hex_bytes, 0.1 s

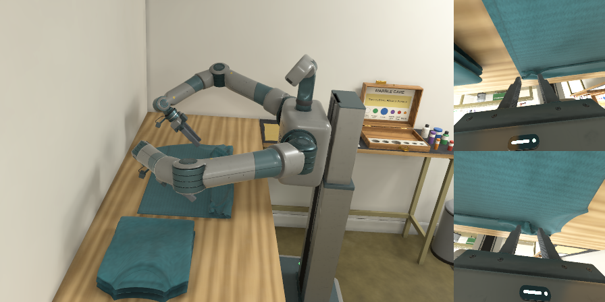R -87 896 1937, 69 72 -1, 1 0 100, 45. L -77 900 1448, 74 67 0, 0 0 100, 45. Base. Camera 977, 3 44 90, 100 -6 0

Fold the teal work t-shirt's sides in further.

800800800800800800A5A800800800800800800A547FC800800
